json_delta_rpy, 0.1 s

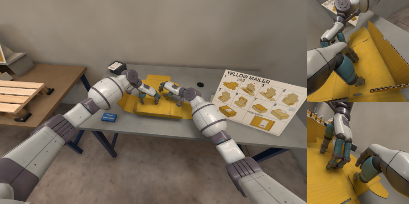R 817 -29 844, 37 40 -84, 58 60 55, 24, tips 20 36 153, 30 80 154, 6 81 154. L 733 68 823, 0 0 -100, -10 99 0, 75, tips 21 -10 154, 30 -105 155, 5 -105 154. Base. Head 3 49. Camera 154 5 1497, 65 4 -76, 6 -100 0

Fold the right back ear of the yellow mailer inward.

{"right": {"position": {"x": 0.2, "y": -5.3, "z": 19.7}, "rotation": {"roll": -0.1, "pitch": 0.1, "yaw": 0.5}, "grip": 0.33, "thumb": {"thumb_x": -0.3, "thumb_y": -1.1, "thumb_z": 0.2}}, "left": {"grip": 0.46, "thumb": {"thumb_x": 0.1, "thumb_y": 2.1, "thumb_z": 0.9}}}
